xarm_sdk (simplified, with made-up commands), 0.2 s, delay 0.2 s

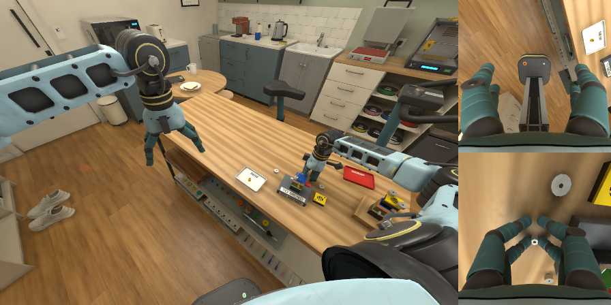R 402 -519 15, 0 0 -100, -68 74 0, 7, tips 18 -12 131, 19 11 131, -19 12 131, -19 -12 131. L 457 -2 312, 0 0 -100, 0 -100 0, 112, tips 19 66 131, 19 -66 131, -19 -66 131, -19 66 131. Base. Camera 129 -31 605, 66 -25 -71, -35 -94 0
right.set_servo_cartesian([401.7, -518.9, 15.3, 179.9, 0.1, -137.5])
right.set_gripper_position(50)
right.move_thumb(18.2, -11.7, 131.3)
right.move_index(18.6, 11.1, 131.2)
right.move_middle(-18.6, 12.1, 130.9)
right.move_ring(-18.6, -12.2, 131.0)
left.set_servo_cartesian([457.3, -1.6, 312.0, -179.9, 0.1, 0.0])
left.set_gripper_position(850)
left.move_thumb(18.6, 66.1, 131.0)
left.move_index(18.6, -66.1, 131.0)
left.move_middle(-18.6, -66.1, 131.0)
left.move_ring(-18.6, 66.1, 131.0)
base.move(0.0, 0.0, 0.0)

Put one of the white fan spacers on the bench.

right.set_servo_cartesian([402.2, -518.8, 15.3, 180.0, 0.2, -137.5])
right.set_gripper_position(75)
right.move_thumb(18.2, -14.7, 131.3)
right.move_index(18.6, 14.3, 131.2)
right.move_middle(-18.6, 10.0, 130.2)
right.move_ring(-18.6, -10.1, 130.2)
left.set_servo_cartesian([457.4, -1.7, 312.0, -179.9, 0.0, 0.0])
base.move(0.0, -0.1, 0.0)
